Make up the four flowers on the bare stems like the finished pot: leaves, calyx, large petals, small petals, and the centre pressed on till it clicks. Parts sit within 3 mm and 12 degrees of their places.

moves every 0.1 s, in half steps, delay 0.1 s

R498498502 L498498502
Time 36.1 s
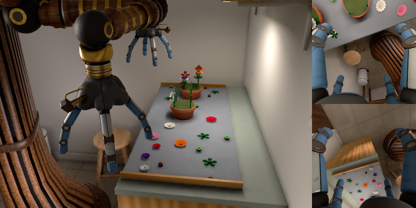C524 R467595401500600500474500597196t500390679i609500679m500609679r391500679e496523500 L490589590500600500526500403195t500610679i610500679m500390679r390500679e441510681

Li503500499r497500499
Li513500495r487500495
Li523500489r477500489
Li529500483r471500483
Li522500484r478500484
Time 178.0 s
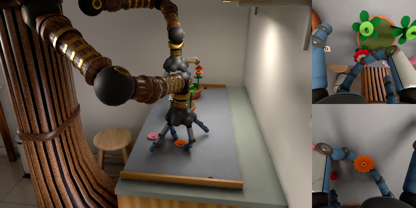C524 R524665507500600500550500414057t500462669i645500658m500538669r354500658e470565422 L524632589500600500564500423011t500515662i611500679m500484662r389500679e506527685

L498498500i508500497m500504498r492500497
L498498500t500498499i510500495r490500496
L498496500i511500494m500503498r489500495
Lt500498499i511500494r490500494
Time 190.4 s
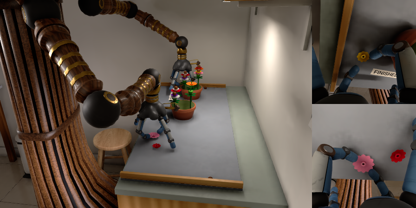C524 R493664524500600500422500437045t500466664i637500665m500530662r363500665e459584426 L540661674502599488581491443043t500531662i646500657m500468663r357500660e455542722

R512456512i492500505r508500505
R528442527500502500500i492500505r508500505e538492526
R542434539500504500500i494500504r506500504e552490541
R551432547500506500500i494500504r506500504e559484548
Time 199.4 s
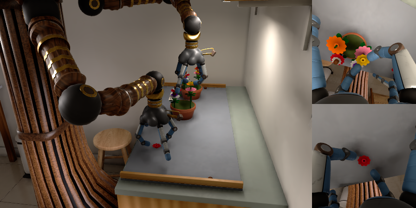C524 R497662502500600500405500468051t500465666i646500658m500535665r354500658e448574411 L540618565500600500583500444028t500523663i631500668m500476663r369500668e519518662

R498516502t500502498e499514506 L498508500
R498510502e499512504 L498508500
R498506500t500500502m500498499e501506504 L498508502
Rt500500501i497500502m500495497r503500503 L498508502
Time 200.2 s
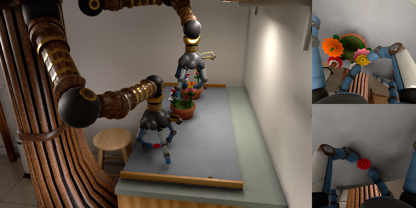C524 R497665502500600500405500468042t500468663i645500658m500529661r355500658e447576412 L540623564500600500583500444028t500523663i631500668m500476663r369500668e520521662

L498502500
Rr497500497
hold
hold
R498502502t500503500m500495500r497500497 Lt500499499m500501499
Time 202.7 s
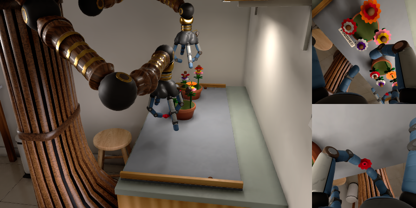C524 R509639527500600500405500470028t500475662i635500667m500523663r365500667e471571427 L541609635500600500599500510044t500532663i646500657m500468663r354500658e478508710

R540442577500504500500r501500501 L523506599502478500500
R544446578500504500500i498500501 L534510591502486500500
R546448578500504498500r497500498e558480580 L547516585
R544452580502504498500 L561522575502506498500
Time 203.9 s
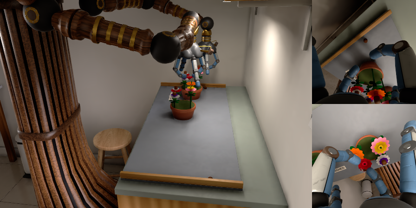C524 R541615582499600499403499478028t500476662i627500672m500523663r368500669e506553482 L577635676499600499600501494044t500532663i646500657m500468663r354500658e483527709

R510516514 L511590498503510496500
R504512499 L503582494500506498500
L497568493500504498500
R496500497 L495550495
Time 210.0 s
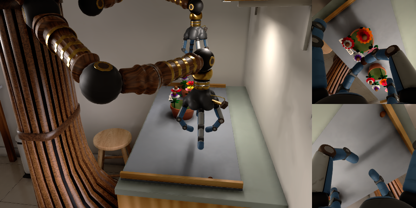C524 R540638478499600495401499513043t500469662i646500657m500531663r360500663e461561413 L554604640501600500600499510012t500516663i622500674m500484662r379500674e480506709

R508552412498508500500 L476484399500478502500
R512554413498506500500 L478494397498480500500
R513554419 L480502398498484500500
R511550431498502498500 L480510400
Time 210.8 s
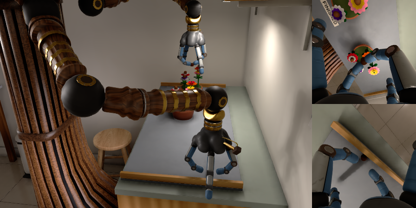C524 R545660446498600494402499520043t500469662i646500657m500531663r360500663e452567410 L545605596500600501597500525012t500516663i622500674m500484662r379500674e503506687

L492556460498510500500
R498496502 L495542483498506500500
L495526495
L496512501
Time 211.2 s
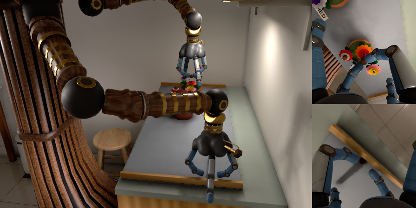C524 R545661444498600494402500519043t500469662i646500657m500531663r360500663e451567410 L544617585500600500599500516012t500516663i622500674m500484662r379500674e510514678

hold
hold
hold
R500498502
R499498504 L499500504
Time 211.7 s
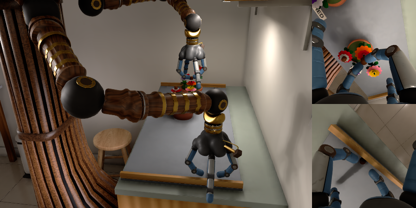C524 R545661444498600494402500519043t500469662i646500657m500531663r360500663e451567410 L544618585500600500599500516012t500516663i622500674m500484662r379500674e510514679

R499498504 L499500506
hold
hold
R498498502
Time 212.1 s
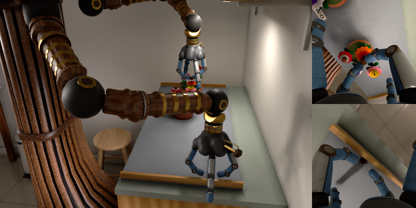C524 R545661445498600494402500519043t500469662i646500657m500531663r360500663e452567410 L544618585500600500599500516012t500516663i622500674m500484662r379500674e510514679

R498500502t500503501m500497500 Lt500495496i501500499m499507496r498500499
R498506502500498500500t500505501m500495500 L500502502t500488491i504500498m499517488r496500498
R498514502498494500500t500505500m500495500 L500506502t500482485i502500499m499526478r497500499
R498516502t500505500m500495500 L500508502t500480482i498500501m500529473r502500501
R500514502500498500500t500502499m500497498 L498508502t500479482i495500503m499530473r505500502
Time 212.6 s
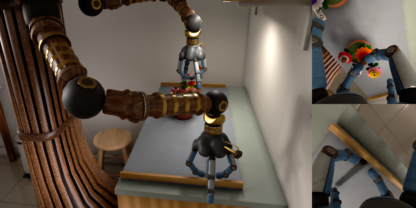C524 R545664445498600493401500517034t500474663i646500657m500527663r360500663e452568411 L544619586500600500599500516011t500515662i624500673m501484662r375500673e510515679

R500510500t500508495i495500504m500487492r497500497 L498508502i494500503
R498504500t500502499i500500501m500497498r494500495 L498508500i495500502m494530473r505500502
Rt500507496i496500504m500489494r497500498 L498508500m494530472
R498502502t500511493i493500506m500484489r502500501 L498510502
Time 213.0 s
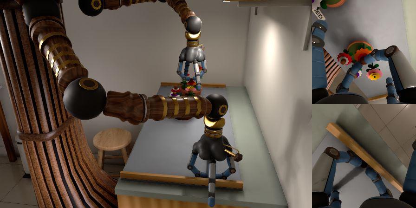C524 R545666445498600494401499516019t500480660i643500660m500519658r359500662e452569411 L544621585500600500599500516010t500514662i618500676m504484662r381500675e511516679

Rm500485490r508500506 L497512504
Rt500492506i505500496m500512509r497500498 L498512502i499500501r501500501
Rt500488509m500517513r494500495 L498516502
Rm500514510r493500494 L498522502
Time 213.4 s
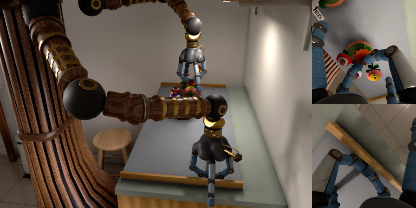C524 R545666445499600494401500516003t500486656i640500663m500509653r358500661e452569411 L544622585500600500599500516010t500514662i617500676m503484662r383500676e511517678

Rm500511508r497500497 L498526502m497530472
Rm500504502r501500501 L498528502
Rm500501500
Lt500481485m497531475
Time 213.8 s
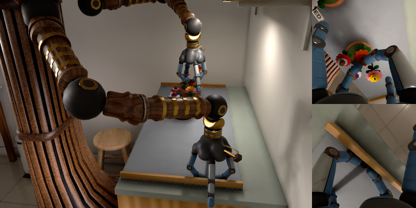C524 R545666445498600493401500516027t500477663i644500659m500524664r353500657e453569411 L544623585500600500599500516011t500513660i616500677m503483660r384500677e511518678

hold
hold
L495518503t500484488i498500500m497527480r502500501
L495512503t500487491i497500501m497523485r504500501
L496504501t500491494i495500502m497518489r505500502
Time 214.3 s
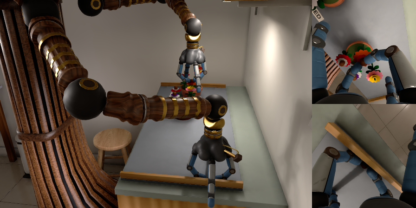C524 R545666445498600493401500516027t500477663i644500659m500523663r354500657e452569411 L544623585500600500599500516011t500513661i614500678m503483661r386500678e511518678

L496498501t500494497m497512494
L496496501t500496498i499500500m497509496r501500500
L496496501t500497499i502500499m497507497r498500499
L498496502t500498499i505500498m497505498r495500498
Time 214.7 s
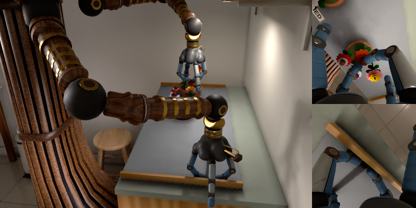C524 R545666445498600493401500516027t500477663i644500659m500523663r354500657e452569411 L544622585500600500599500516011t500514662i611500679m503484662r389500679e511517678

L498496502i508500497m497504498r492500497
L498496502i510500495m498503498r490500495
L498494502t500498499i511500494r489500494
Lt500499499i511500494r489500494
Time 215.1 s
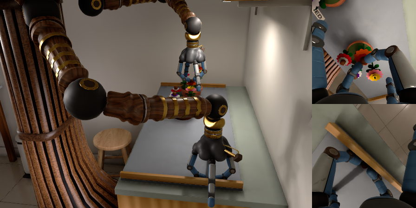C524 R545666445498600493401500516027t500477663i644500659m500523663r354500657e452569411 L544621586500600500599500516011t500514662i622500674m501484663r378500674e511516679

Li510500495r490500495
Li508500495m500502499r492500495
Li506500496r495500496
Rt500503500m500497500 Li503500498m500501499r497500498
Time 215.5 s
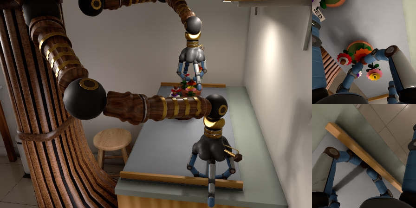C524 R545666445498600493401500516027t500477663i644500659m500523663r354500657e452569411 L544621586500600500599500516011t500514662i633500668m501484662r367500668e511516679

R496500499t500505500m500495500 Li499500501m500501500r500500501
R494502499t500505500m500495500 Lt500501500i497500502m500499500r503500502
R496502499t500506500m500495500 Lt500502500i497500502
Rt500506500m500495500 Lt500503500m500497500r502500501
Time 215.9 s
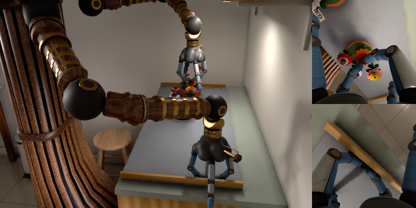C524 R545667445498600493401500516016t500483663i644500659m500518663r354500657e452569411 L544621586500600500599500516012t500515662i632500668m501484663r369500669e511516679

Rt500503500m500498500 Lt500503500m500497500
Rt500501498i501500499m500496497r501500501 L498498502t500506500i505500497m500494500r494500496
Rt500502497i497500503m500494495r505500505 L498488502i509500493m499496500r490500493
Rt500503497i493500505r509500508 L497474504i510500492r489500492
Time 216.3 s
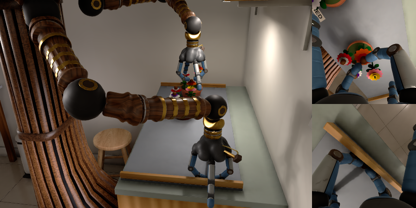C524 R545667445498600493401500516014t500484663i644500660m500517663r354500657e452569411 L544621586500600500599500516022t500520662i635500666m501479662r366500667e511516679

Rt500504497i492500506m500494496 L494464515i505500496r492500493
R498498500i492500506r509500507 L487460532500498500500i509500492r496500496
R498490500i492500505m499494497r510500508 L478466559r496500496
R498480502i492500505 L471476582i505500496r497500497e447488564
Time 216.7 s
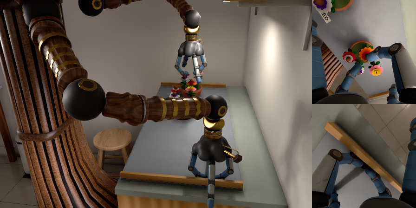C524 R545666445499600494401500516013t500484663i634500667m501517663r358500661e452570411 L542613591500600500599500517025t500522662i642500661m500478663r359500662e508511682

R496470512498502500500i493500504r508500506 L469484592i505500496r497500497
R496460528498504500500i492500504r507500505 L469488594i503500497
R496452552500508500500 L471486595r497500497
R496448576500512500500i495500503r505500503 L471484595i502500498r497500497
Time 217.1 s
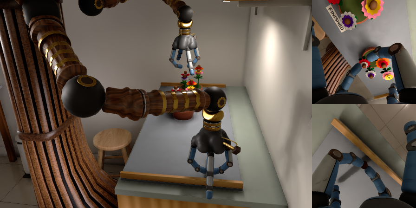C524 R544658451499600494402500520013t500484663i623500673m500517663r369500669e453566410 L535609613501600500599500517025t500522662i644500660m500478663r361500664e489506702

R494446588500512500500 L471488593502502500500r497500497
R495448592502512498500e535502524 L471492591
R495452594502510498500r503500502 L475498579r495500496
R495456596502510500500 L480504564
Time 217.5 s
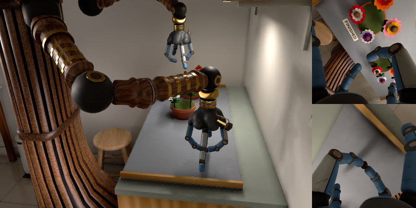C524 R544646471500600494404501529013t500484663i621500675m500517663r373500672e459565414 L530608633501600500599499516025t500522662i644500659m500478663r363500665e472503714

R494460598502508500500 L485506540r494500495
R494462598502508500500 L493508521r495500496
R495462596502508500500 L497504508r495500496
R495460596502506500500 L498500502
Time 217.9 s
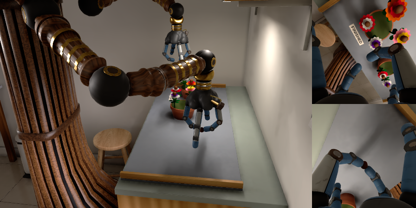C524 R543639491500600495406501534013t500484663i621500675m500517663r375500673e467565420 L528609640500600500599500516025t500522662i644500659m500478663r357500660e467503716

R495458596502506500500e550502553 L496498499500500500500
R495458596502504500500 Lr498500498
R495456596504504501500
R495454594504504499500
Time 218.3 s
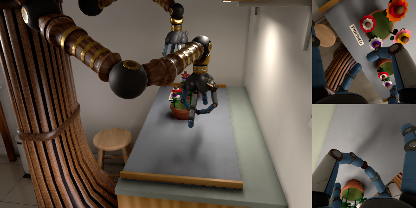C524 R543629513499600496408501538013t500484663i621500675m500517663r375500673e478564431 L528609640500600500599500516025t500522662i644500659m500478663r356500659e466503717

R493456592502504498500
R493456594502504500500 Lr497500497
R495460596502504500500
R494466598502504498500
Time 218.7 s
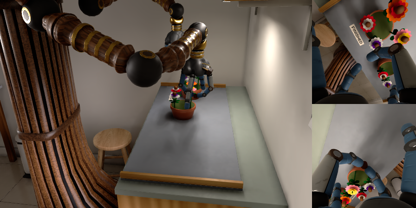C524 R542619537500600498409501542013t500484663i621500675m500516663r375500673e492559448 L528609640500600500599500516025t500522662i644500659m500478663r356500660e466503717

R492474600504504499500e538498579
R490482598504506501500
R492496588502506500500
R493506572502504498500
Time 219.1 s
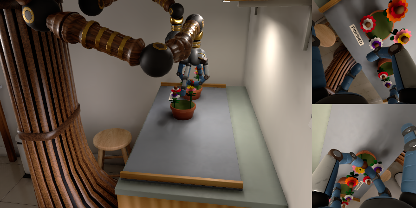C524 R541615559499600499411500546013t500484663i621500675m500516663r375500673e500558465 L528609640500600500599500516025t500522662i644500659m500478663r356500660e467503716

R495514546
R495516519
R497510504
hold
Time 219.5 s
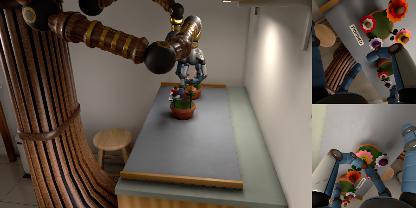C524 R541618566500600500411500547013t500484663i621500675m500516663r375500673e501559470 L528609640500600500599500516025t500522662i644500659m500478663r356500660e467503716

hold
hold
hold
hold
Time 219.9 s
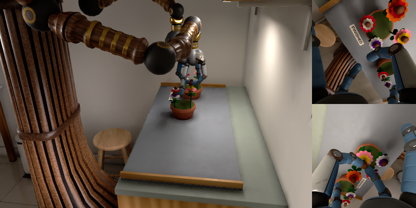C524 R541618566500600500411500546013t500484663i621500675m500516663r375500673e501560470 L528609640500600500599500516025t500522662i644500659m500478663r356500660e467503716

R497498495 L497498495
hold
R497498495
R496498497
hold
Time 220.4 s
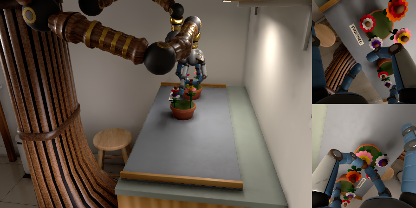C524 R540618565500600500411500546013t500484663i621500675m500516663r375500673e501560469 L528609639500600500599500516025t500522662i644500659m500478663r356500660e467503716

hold
R500504498t500509494i504500498m501487490r497500498
R500508500t500515488m501477481
R500508500t500521482i501500499m500469471r499500499
R498506498t500520483i497500501r503500501
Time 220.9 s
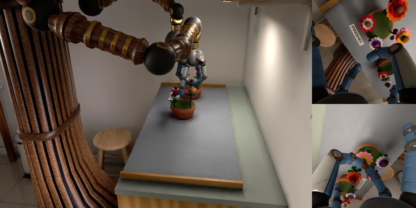C524 R541620566500600500411500546011t500486662i624500673m503516662r373500672e501560470 L528609639500600500599500516025t500522662i644500659m500478663r356500660e467503716

R496508497i495500502m496470472r505500503
R496508499i495500503r506500503
R498508500i496500502r506500503
R498508498
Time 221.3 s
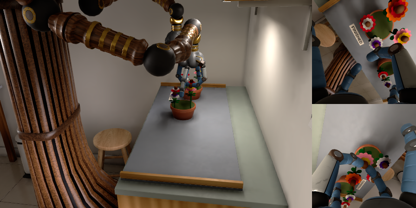C524 R541621566500600500411500546010t500486662i619500675m504516662r377500674e501561470 L528609639500600500599500516025t500522662i644500659m500478663r356500660e467503716

R496508497i498500501m495470472r504500502
R496514497 L498498498
R496518497
R496522497
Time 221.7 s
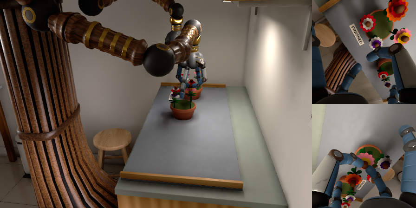C524 R541622566500600500411500546010t500486662i616500677m504516662r383500677e501561470 L528609639500600500599500516025t500522662i644500659m500478663r356500660e467503716

R496524497t500520483i499500500m496470473r502500500
R496528499
hold
hold
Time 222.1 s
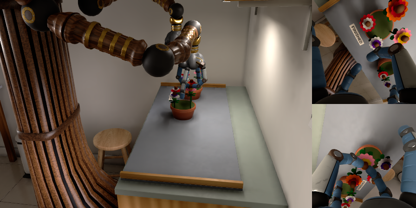C524 R541623566500600500411500546011t500486661i615500677m504516661r385500677e500562470 L528609639500600500599500516025t500522662i644500659m500478663r356500660e467503716

hold
R494518497t500517488i499500501m496473479r501500501
R494512497t500514491i497500501m496478484r503500502
R496506497t500510494i495500502m496483489r505500502
R496500499t500507496m496488493
R494498499t500504498i499500500m496492496r501500500
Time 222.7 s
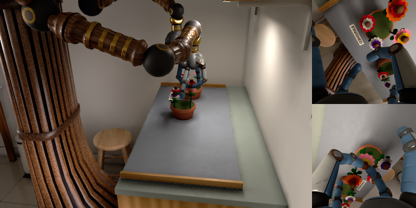C524 R541623566500600500411500546011t500486661i612500678m504516662r388500678e501561470 L528609640500600500599500516025t500522662i644500659m500478663r356500660e467503716

R496498497t500504498i502500499m496494497r497500499
R496498497t500503499i505500498m497495498r495500498
R496496497i508500497m497496498r492500497
R496496497t500502499i510500495r490500495
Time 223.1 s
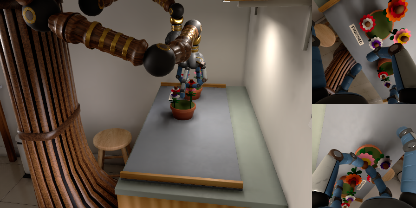C524 R541622566500600500411500546012t500485663i613500678m503516663r387500678e501561470 L528609639500600500599500516025t500522662i644500659m500478663r356500660e467503716

R496496499i511500494m498497498r489500494
Ri511500494r489500494
Ri510500495r490500495
Ri508500495m499498499r492500495 L496498497
